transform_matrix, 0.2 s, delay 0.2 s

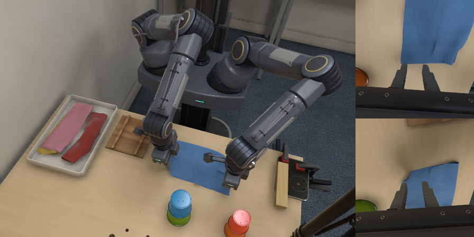R 479 34 63, -16 15 -98, -99 1 16, 30. L 484 252 57, -16 0 -99, -99 -1 16, 30. Base. Camera 1049 193 988, -63 -16 -76, -31 95 6
right matrix: -0.029 -0.987 -0.160 0.479 -0.989 0.005 0.146 0.034 -0.143 0.162 -0.976 0.063; gripper: 0.030
left matrix: 0.005 -0.986 -0.164 0.484 -1.000 -0.006 0.003 0.252 -0.004 0.164 -0.986 0.057; gripper: 0.030
base: 0.000 0.000 0.000

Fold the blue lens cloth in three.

right matrix: -0.010 -1.000 -0.028 0.491 -1.000 0.010 0.015 0.043 -0.014 0.028 -1.000 0.049
left matrix: -0.021 -0.999 -0.032 0.498 -1.000 0.020 0.005 0.253 -0.004 0.033 -0.999 0.042
